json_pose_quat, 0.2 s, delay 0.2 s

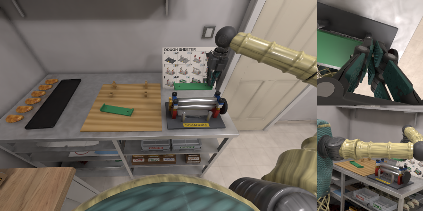R 607 -502 1071, 0 1 -100, -30 -95 -1, 5. Base. Head -19 45. Camera 127 -28 1493, 66 -23 -71, -32 -95 0
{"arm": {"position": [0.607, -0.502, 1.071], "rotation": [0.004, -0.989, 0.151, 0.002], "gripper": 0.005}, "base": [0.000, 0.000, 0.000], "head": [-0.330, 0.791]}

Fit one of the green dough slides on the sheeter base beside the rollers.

{"arm": {"position": [0.608, -0.529, 1.027], "rotation": [0.002, -0.988, 0.151, 0.000], "gripper": 0.000}}
